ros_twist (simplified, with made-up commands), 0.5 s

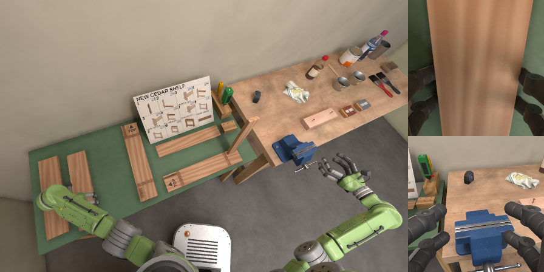R 523 -440 307, 87 35 -34, 38 -93 0, 64, tips 18 -40 146, 18 40 147, -18 40 146, -18 -40 147. L 247 661 14, -1 0 -100, 49 -87 0, 82, tips 18 50 146, 18 -48 146, -18 -48 146, -18 50 146. Base. Camera 203 185 1035, 44 -6 -90, 9 -99 11

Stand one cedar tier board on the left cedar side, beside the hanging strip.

right_twist: {linear: {x: 0.000, y: 0.002, z: 0.001}, angular: {x: 0.00, y: 0.00, z: 0.00}}
right_gripper: {position: 0.063}
right_thumb: {thumb_x: 0.000, thumb_y: 0.000, thumb_z: 0.000}
right_index: {index_x: 0.000, index_y: 0.000, index_z: 0.000}
right_middle: {middle_x: 0.000, middle_y: 0.000, middle_z: 0.000}
right_ring: {ring_x: 0.000, ring_y: 0.000, ring_z: 0.000}
left_twist: {linear: {x: 0.039, y: -0.016, z: 0.143}, angular: {x: -0.03, y: -0.13, z: -0.10}}
left_gripper: {position: 0.067}
left_thumb: {thumb_x: 0.000, thumb_y: 0.000, thumb_z: 0.000}
left_index: {index_x: 0.000, index_y: 0.000, index_z: 0.000}
left_middle: {middle_x: 0.000, middle_y: 0.000, middle_z: 0.000}
left_ring: {ring_x: 0.000, ring_y: 0.000, ring_z: 0.000}
cmd_vel: {linear: {x: 0.000, y: 0.000}, angular: {z: 0.000}}
